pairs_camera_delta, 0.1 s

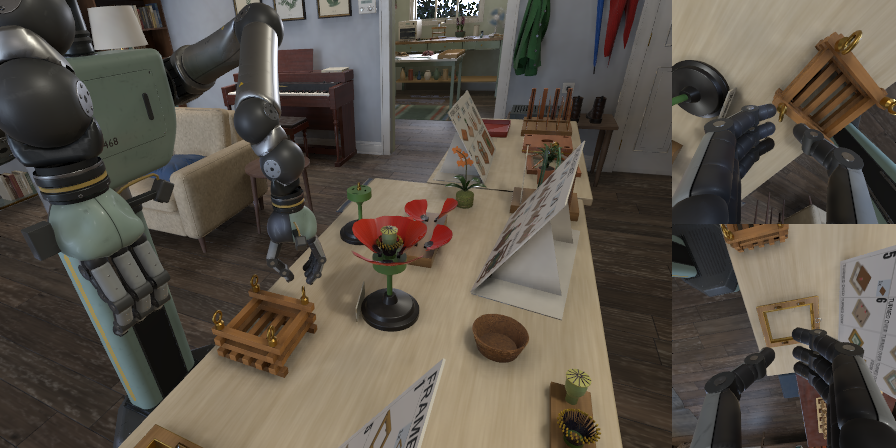R -247 97 460, 7 88 47, 85 19 -48, 20, tips 0 -20 145, 23 18 147, 0 18 146, -23 18 147. L -75 97 781, 8 87 48, -97 17 -15, 20, tips 0 20 145, 23 -18 147, 0 -18 147, -23 -18 147. Base. Camera 607, -7 -88 -48

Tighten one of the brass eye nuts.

R: position x=+0 y=+0 z=+0 grip=+1 thumb thumb_x=+0 thumb_y=+1 thumb_z=+0 index index_x=+0 index_y=+0 index_z=+0 middle middle_x=+0 middle_y=+0 middle_z=+0 ring ring_x=+0 ring_y=+0 ring_z=+0 | L: position x=-2 y=-13 z=-6 rotation rx=-1.7 ry=-20.6 rz=-11.2 grip=+1 thumb thumb_x=+0 thumb_y=+0 thumb_z=+0 index index_x=+0 index_y=+0 index_z=+0 middle middle_x=+0 middle_y=-1 middle_z=+1 ring ring_x=+0 ring_y=+0 ring_z=+0 | base forward=+0 left=+0 turn_left=+0.0
